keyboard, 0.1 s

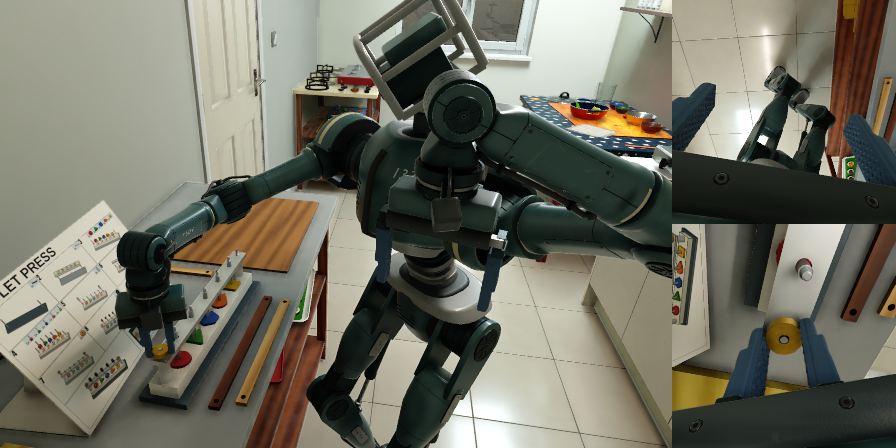R -309 614 660, -1 100 0, 95 1 30, 27. L 121 316 455, 0 100 0, -90 0 43, 110. Base. Camera 740, 1 47 88, 100 -3 0

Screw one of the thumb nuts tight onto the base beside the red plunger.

R> z15
